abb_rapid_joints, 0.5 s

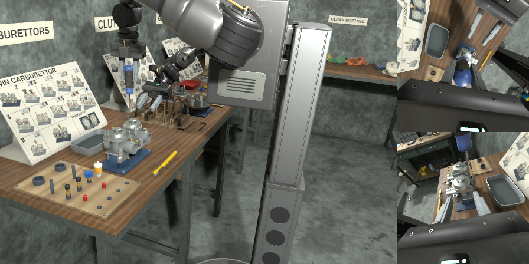R joints 62 59 -98 120 -12 8 -126, 417 -130 1007, 13 90 -42, 99 -15 0, 48. L joints 112 -7 -103 93 -70 20 105, 454 -64 1133, 1 -5 -100, -100 -5 0, 33. Torso joints 851. Base. Camera -19 987 1428, 18 -90 -40, -97 -23 6
T_ROB_R: MoveAbsJ [61.6,58.6,-98.0,119.6,-11.9,7.9,-126.2], vmax, fine, tool0;
T_ROB_R: g_MoveTo 47.6;
T_ROB_L: MoveAbsJ [111.8,-7.2,-103.3,93.4,-69.7,19.7,105.3], vmax, fine, tool0;
T_ROB_L: g_MoveTo 33.4;
Set_torso [851.1];
Set_base [0.0,0.0,0.0];

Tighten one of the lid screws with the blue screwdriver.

T_ROB_R: MoveAbsJ [61.6,58.5,-98.0,119.3,-11.9,8.1,-126.2], vmax, fine, tool0;
T_ROB_L: MoveAbsJ [117.1,-9.8,-113.1,92.8,-58.9,27.4,40.7], vmax, fine, tool0;
T_ROB_L: g_MoveTo 0.1;
